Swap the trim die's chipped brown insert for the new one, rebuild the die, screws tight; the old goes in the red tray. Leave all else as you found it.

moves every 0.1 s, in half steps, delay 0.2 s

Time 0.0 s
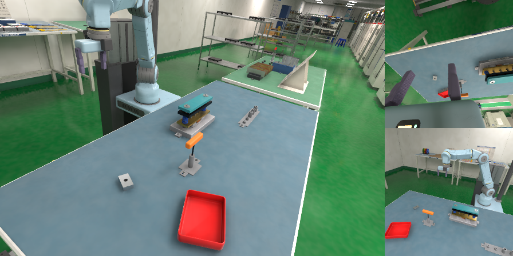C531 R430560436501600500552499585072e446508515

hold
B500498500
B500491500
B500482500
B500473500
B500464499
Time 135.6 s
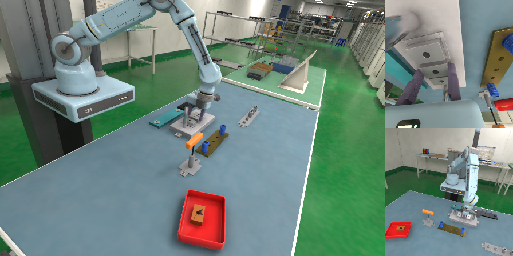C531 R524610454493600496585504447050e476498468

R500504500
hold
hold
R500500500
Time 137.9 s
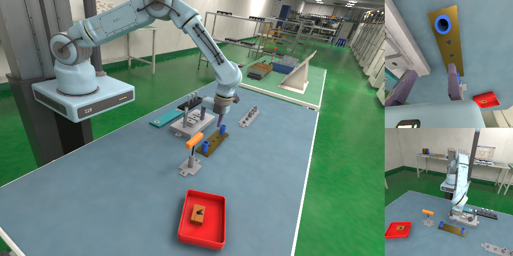C531 R541602427499600500585501448066e477503452

R507526491
R502514498
R500506500
hold
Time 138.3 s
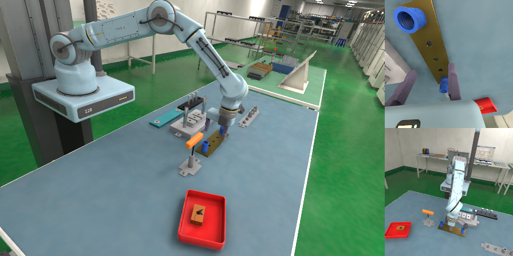C531 R545609421500600500585500448066e481513446

R500502502
hold
hold
R500510500
R500520500
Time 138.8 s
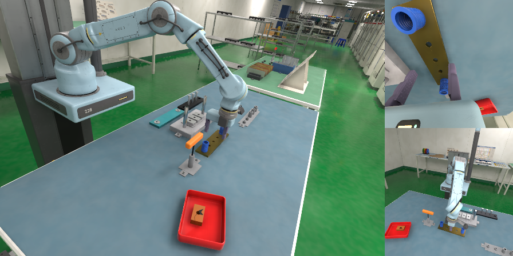C531 R545609421500600500585500447066e482514446

R500532500
R498538500498498500500
R496532502
R496520504500500500460
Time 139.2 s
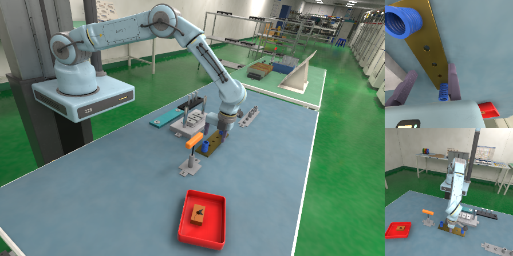C531 R545614421500600500585500447066e483516446

R496508502500500500460
R498504500500500500460
R498500500500500500460
R498500500500500500490
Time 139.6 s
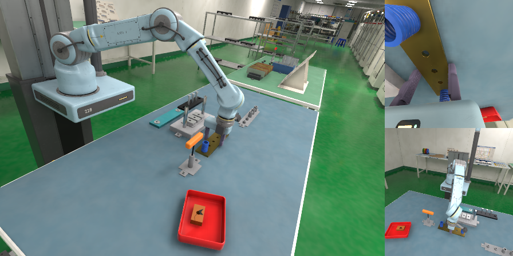C531 R545618422500600500585500448056e484519446

R500500500500500500490
R500500500500500500490
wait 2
R500488500
R500472500
R500440500
